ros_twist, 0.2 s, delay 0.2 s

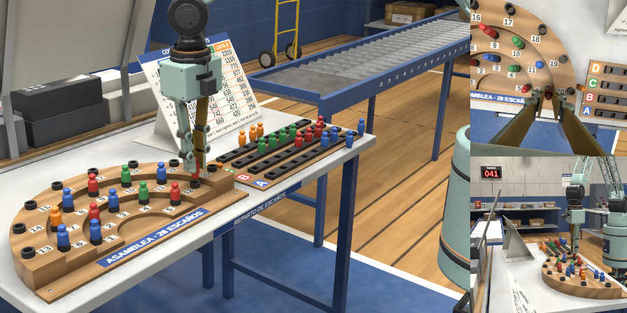R 586 459 942, 0 -1 -100, 0 -100 1, 20. Base. Camera -308 1374 1487, 59 -71 -39, -76 -64 0

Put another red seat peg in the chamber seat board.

twist: {linear: {x: 0.000, y: 0.000, z: 0.000}, angular: {x: 0.00, y: 0.00, z: 0.00}}
gripper: {position: 0.011}
cmd_vel: {linear: {x: 0.000, y: 0.000}, angular: {z: 0.00}}
